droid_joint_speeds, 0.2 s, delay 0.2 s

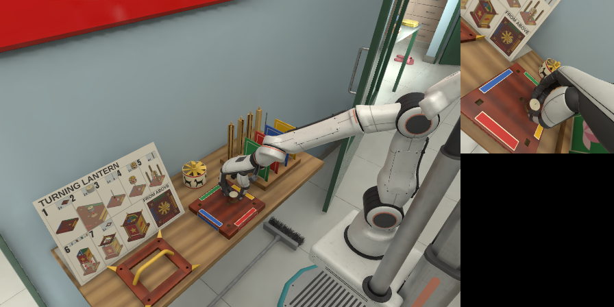R joints -33 -3 126 -33 27 31, 503 272 59, 0 0 -100, 96 28 0, 28, tips 21 41 177, 34 91 178, 9 90 178, -14 61 80, -31 59 72. Torso joints 389. Base. Camera -145 899 948, 58 -54 -61, -66 -75 3

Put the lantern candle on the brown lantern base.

[0.00, 0.02, 0.01, -0.03, -0.03, 0.05, 0.91, 0.000, 0.000, 0.000, 0.000, 0.000, 0.000, 0.000, 0.000, 0.000, 0.000, 0.000, 0.000, 0.000, 0.000, 0.000, 0.000, 0.000, 0.000, 0.00]
